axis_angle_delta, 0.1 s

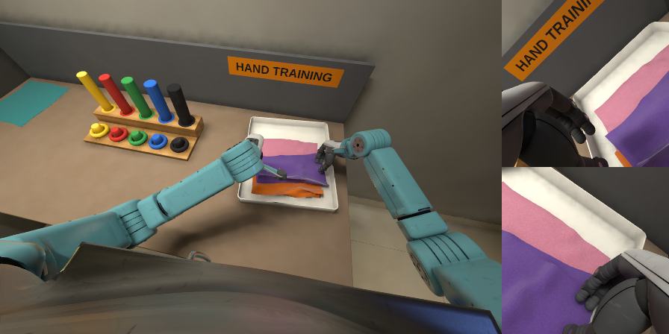R 534 -181 828, -22 20 -96, 98 8 -20, 29, tips 15 25 124, 21 69 126, 4 69 125. L 462 47 918, 15 0 -99, -99 -3 -15, 30, tips 15 -24 125, 21 -69 125, 4 -69 125. Base. Head 9 57. Camera 117 10 1412, 53 8 -84, 15 -99 0

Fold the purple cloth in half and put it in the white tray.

right position: 0.4 0.2 -0.1; rotation: -0.38 -0.93 0.01 0.2; gripper: 2.9; thumb: 0.0 0.0 0.1; index: 0.0 0.0 0.0; middle: 0.0 0.1 0.0
left gripper: 3.0; thumb: 0.0 0.0 0.0; index: 0.0 0.0 0.0; middle: 0.0 0.1 0.0
base: 0.0 0.0 0.0
head: -0.2 0.0
